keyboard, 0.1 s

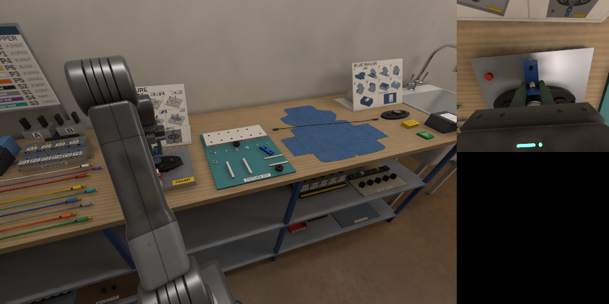R -315 555 673, 0 100 0, 96 0 29, 26. Camera 627, 0 63 77, 100 0 0

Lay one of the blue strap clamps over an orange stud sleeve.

> z15
